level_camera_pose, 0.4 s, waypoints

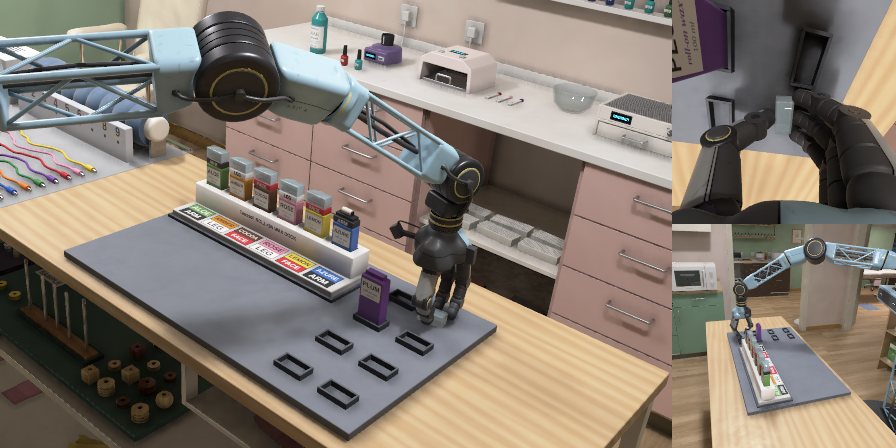R 246 804 1296, 2 100 2, 53 -3 85, 19, tips 0 -22 175, 30 19 178, 0 20 178, -30 19 178. Camera 1692, 3 44 90, 100 -8 0
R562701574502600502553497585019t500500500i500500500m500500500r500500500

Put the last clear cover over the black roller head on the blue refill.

R562698574502600502553497585004t500511496i500494498m500493498r500495498
